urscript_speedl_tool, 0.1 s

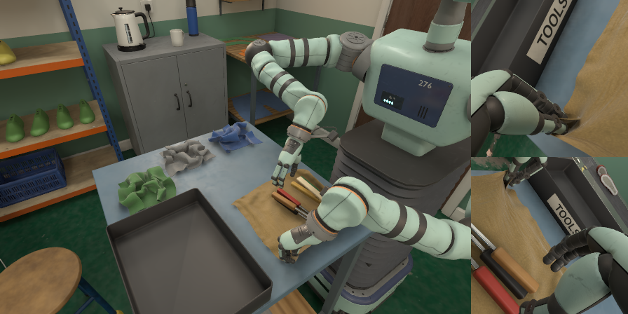R 138 494 550, 0 100 0, -69 0 -72, 48, tips 13 9 105, 18 69 105, 4 70 105. L 125 547 341, 10 100 1, 98 -10 14, 0, tips 14 -36 106, 20 -43 106, 6 -40 106. Base. Camera 576, -1 60 80, 100 1 0

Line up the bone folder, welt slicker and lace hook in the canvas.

speedl(in_tool([0.009, -0.010, -0.003, 0.01, -0.04, 0.11]), a=5) # right
rq_move(103) # right
set_thumb([0.000, 0.000, 0.000]) # right
set_index([0.000, 0.000, 0.000]) # right
set_middle([0.000, 0.000, 0.000]) # right
speedl(in_tool([-0.011, -0.004, 0.007, -0.12, 0.01, 0.07]), a=5) # left
rq_move(255) # left
set_thumb([0.000, 0.000, 0.000]) # left
set_index([0.000, 0.000, 0.000]) # left
set_middle([0.000, 0.000, 0.000]) # left
set_base([0.000, 0.000, 0.00])
